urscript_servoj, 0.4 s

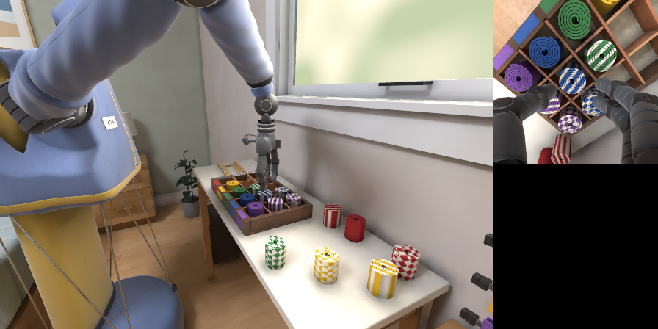R joints 117 35 -119 116 -69 14 107, 687 -162 116, 0 0 -100, 49 87 0, 56, tips 0 -40 177, 15 39 178, -15 39 178. Torso joints 587. Base. Camera 530 -929 434, 11 94 -31, 99 -12 -3
servoj([2.0362, 0.6106, -2.0715, 2.0241, -1.2069, 0.2399, 1.8706])
rq_move(160)
set_thumb([0.000, -0.040, 0.177])
set_index([0.015, 0.039, 0.178])
set_middle([-0.015, 0.039, 0.178])
set_torso([0.587])
set_base([0.000, 0.000, 0.0000])

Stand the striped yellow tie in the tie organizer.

servoj([2.0600, 0.7119, -2.1391, 1.9330, -1.2250, 0.2524, 1.6694])
set_base([0.000, 0.000, 0.0003])
